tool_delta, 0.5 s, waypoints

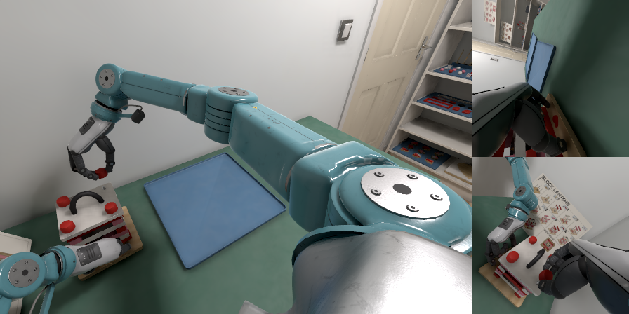R -336 368 428, -1 100 0, -78 -1 -63, 18, tips 15 30 124, 24 63 125, 6 63 125. L -313 536 298, -28 86 43, -82 2 -58, 47, tips 10 -5 123, 13 -89 125, 6 -43 73. Base. Head -59 37. Camera 559, 0 60 80, 100 0 0

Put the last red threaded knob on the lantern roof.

R488511530500499491486t500506499i499498500m501495499 L506502507499502501499t506500501i503502500m500500499 B500500500 E501500
